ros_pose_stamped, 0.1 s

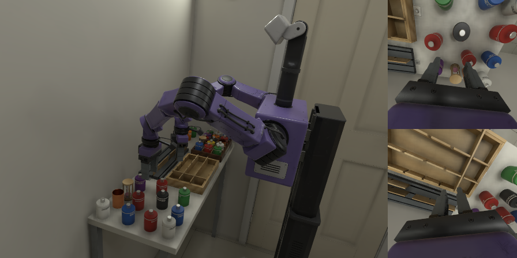R 453 4 106, 0 0 -100, -56 83 0, 24. L 488 219 123, 0 0 -100, 0 100 0, 57. Base. Camera 38 1038 677, 31 -88 -36, -93 -36 9
right_pose: {position: {x: 0.4531, y: 0.0039, z: 0.1059}, orientation: {x: -0.295, y: 0.956, z: 0.001, w: 0.000}}
right_gripper: {position: 0.0237}
left_pose: {position: {x: 0.4876, y: 0.2189, z: 0.1233}, orientation: {x: 0.000, y: 1.000, z: 0.000, w: 0.000}}
left_gripper: {position: 0.0570}
base: {forward: 0.0000, left: 0.0000, turn_left: 0.000}

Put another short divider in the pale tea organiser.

right_pose: {position: {x: 0.4972, y: -0.0070, z: 0.1033}, orientation: {x: -0.487, y: 0.873, z: 0.001, w: 0.000}}
left_pose: {position: {x: 0.4877, y: 0.2191, z: 0.1234}, orientation: {x: 0.000, y: 1.000, z: 0.000, w: 0.000}}
